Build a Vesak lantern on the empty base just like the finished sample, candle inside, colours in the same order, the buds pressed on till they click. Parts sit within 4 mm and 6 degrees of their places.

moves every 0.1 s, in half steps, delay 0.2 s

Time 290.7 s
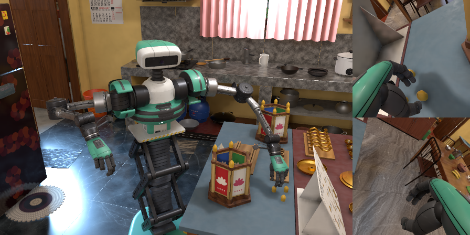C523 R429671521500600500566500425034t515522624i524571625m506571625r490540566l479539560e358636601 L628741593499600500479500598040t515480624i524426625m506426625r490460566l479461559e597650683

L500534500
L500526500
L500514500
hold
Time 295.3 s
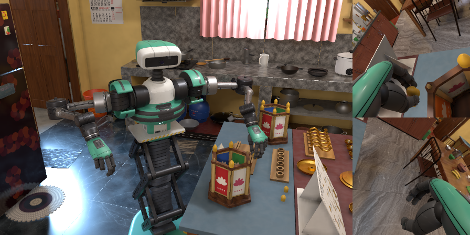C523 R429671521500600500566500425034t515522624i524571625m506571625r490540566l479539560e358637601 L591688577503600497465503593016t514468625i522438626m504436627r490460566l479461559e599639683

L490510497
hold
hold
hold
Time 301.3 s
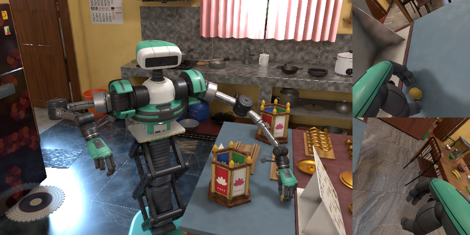C523 R429671521500600500566500425034t515522624i524571625m506571625r490540566l479539560e358637601 L634748574500600500479500598039t514480624i524426625m506426625r490460566l479461559e593662661

L500500502
hold
L500500500t502491500i497505500m498506500
Lt501491501i498504501m497504501
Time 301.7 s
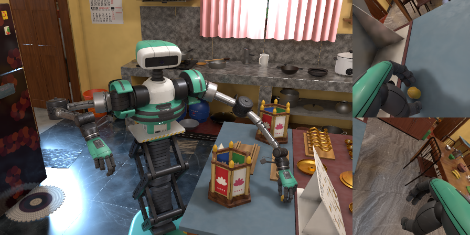C523 R429671521500600500566500425034t515522624i524571625m506571625r490540566l479539560e358637601 L634749574500600500479500598039t514480624i524426625m506426625r490460566l479461559e593662661

Lt501491501i499504501m498504501
Lt501492500i500504500m499504501
Li500505500m500505500
Li499505500m500506500
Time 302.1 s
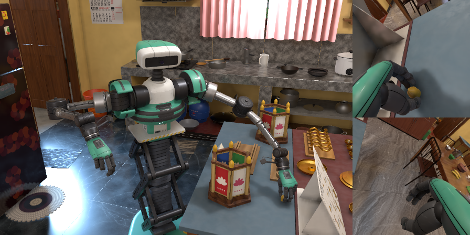C523 R429671521500600500566500425034t515522624i524571625m506571625r490540566l479539560e358637601 L634749574500600500479500598024t516470625i522431626m504431626r490460566l479461559e593662661

Li499505500m500506499
Lt500496499i499506499m501507499
Lt500494498i500507499m501507498
Lt499492498
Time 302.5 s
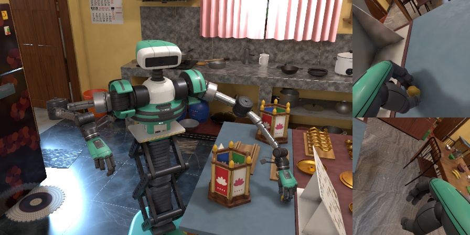C523 R429671521500600500566500425034t515522624i524571625m506571625r490540566l479539560e358637601 L634749574500600500479500598018t517469625i521436626m504436627r490460566l479461559e593662661

Lt499490497
Lt499487497i499504499
Lt499485496m500504499
L500498500
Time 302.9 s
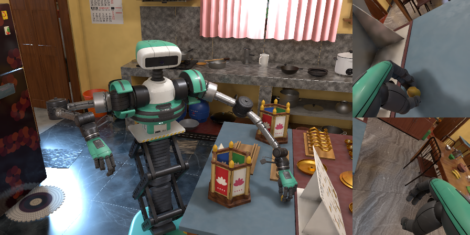C523 R429671521500600500566500425034t515522624i524571625m506571625r490540566l479539560e358637601 L634749574500600500479500598017t516469625i521437627m504437627r490460566l479461559e593662661

L500488500
L500480502
L500478502
L500482502
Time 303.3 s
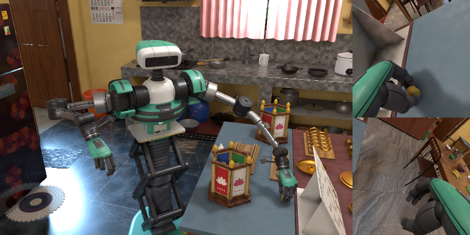C523 R429671521500600500566500425034t515522624i524571625m506571625r490540566l479539560e358637601 L634747574500600500479500598016t515467625i521436627m504436627r490460566l479461559e594661662

L500488500
hold
hold
L500482500
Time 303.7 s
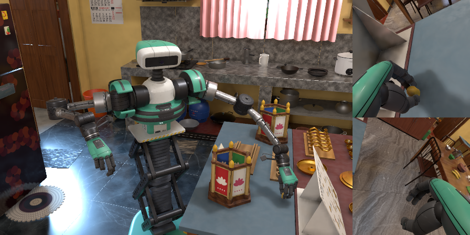C523 R429671521500600500566500425034t515522624i524571625m506572625r490540566l479539560e358637601 L634745574500600500479500598016t515467625i521436627m504436627r490460566l479461559e594660663

L500460500
L500438500500502500500
L500424500
L500408500500504500500
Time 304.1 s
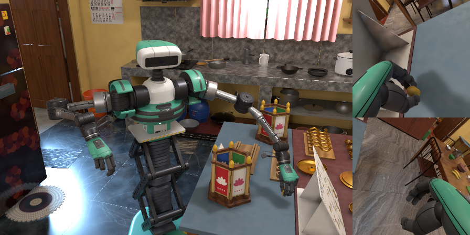C523 R429671521500600500566500425034t515522624i524571625m506571625r490540566l479539560e358637601 L634737574500600500480500598016t515467625i521436627m504436627r490460566l479461559e596656666

L500398500500504500500
L498390500500506500500e511456524
L492390501500506500500
L482392501502510502500
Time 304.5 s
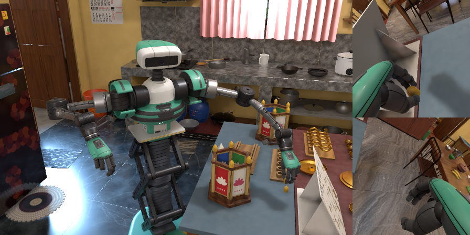C523 R429671521500600500566500425034t515522624i524571625m506571625r490540566l479539560e358637601 L634716574501600500483500598016t515467625i521436627m504436627r490460566l479461559e598648672

L469396503502514502500
L453402505500520502500
L438414507500526502500
L422428509500530502500
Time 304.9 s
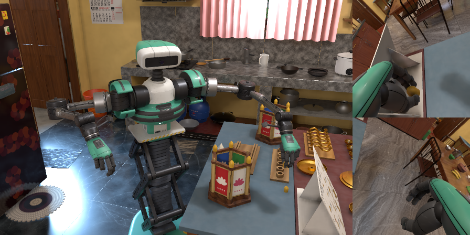C523 R429671521500600500566500425034t515522624i524571625m506572625r490540566l479539560e358637601 L628695575500600500492500600016t515467625i521436627m504436627r490460566l479461559e599641677

L410444509500532502500
L400458509500536502500
L395470511499538504500
L393476512499538504500e499492506
